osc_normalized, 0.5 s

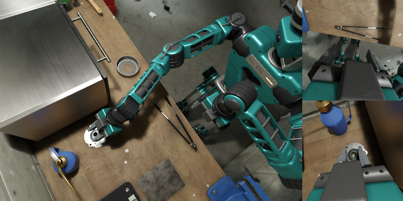R 768 -156 55, 68 -5 -73, -9 -100 -1, 35. L 409 25 197, 0 0 -100, 0 -100 0, 94. Camera 732 3 776, -31 -21 -93, -83 54 15

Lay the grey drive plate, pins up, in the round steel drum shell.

[0.001, -0.002, -0.069, 0.000, 0.000, 0.000, 0.25, 0.000, 0.000, 0.000, 0.000, 0.000, 0.000, -1.00]
